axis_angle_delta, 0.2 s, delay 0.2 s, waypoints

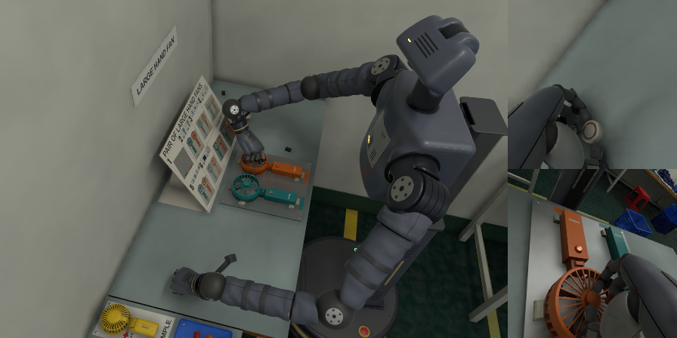R 456 -218 44, -2 2 -100, -76 65 3, 8, tips 17 31 106, 18 64 108, 6 45 63, -10 42 56, -22 42 51. L 609 295 -3, 3 -1 -100, -86 50 -3, 19, tips 17 -23 107, 17 -70 108, 6 -44 74, -10 -40 66, -22 -39 60. Base. Camera 440 779 1169, 1 -65 -76, -100 -8 6

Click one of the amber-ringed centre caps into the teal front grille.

right position: -0.7 -0.5 1.7; gripper: 1.7; thumb: -0.1 -0.7 0.1; index: -0.1 0.6 0.0; middle: 0.0 -0.1 0.1; ring: 0.0 -0.1 0.1; little: 0.1 -0.1 0.1
left position: 0.0 0.0 0.0; rotation: -0.86 0.00 -0.51 0.5; gripper: 1.3; thumb: 0.0 -0.3 0.0; index: 0.1 0.7 0.0; middle: 0.0 0.0 0.0; ring: 0.0 0.0 0.0; little: 0.0 0.0 0.0
base: 0.0 0.0 0.0
